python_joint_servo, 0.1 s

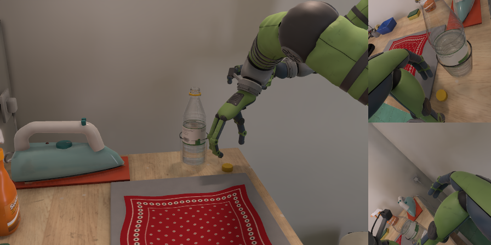R joints 7 37 -3 105 -75 -47 108, 715 -119 196, 10 96 -26, 99 -10 0, 105, tips 15 -19 143, 23 101 143, 6 101 144. L joints -2 58 36 85 104 -93 -38, 660 71 72, -1 -5 -100, -19 -98 5, 80, tips 15 9 144, 23 -85 144, 6 -87 144. Torso joints 493. Camera 187 957 543, 53 -76 -38, -81 -58 1
right.servo_j([0.131, 0.640, -0.046, 1.834, -1.308, -0.824, 1.880])
right.gripper.move(0.105)
right.move_thumb(0.015, -0.019, 0.143)
right.move_index(0.023, 0.101, 0.143)
right.move_middle(0.006, 0.101, 0.144)
left.servo_j([-0.036, 1.018, 0.630, 1.480, 1.810, -1.623, -0.668])
left.gripper.move(0.080)
left.move_thumb(0.015, 0.009, 0.144)
left.move_index(0.023, -0.085, 0.144)
left.move_middle(0.006, -0.087, 0.144)
torso.move(0.493)

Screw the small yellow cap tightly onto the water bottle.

right.gripper.move(0.106)
right.move_thumb(0.015, -0.020, 0.142)
left.servo_j([-0.031, 1.038, 0.620, 1.487, 1.796, -1.604, -0.650])
left.gripper.move(0.064)
left.move_thumb(0.015, 0.003, 0.144)
left.move_index(0.023, -0.074, 0.144)
left.move_middle(0.006, -0.075, 0.144)
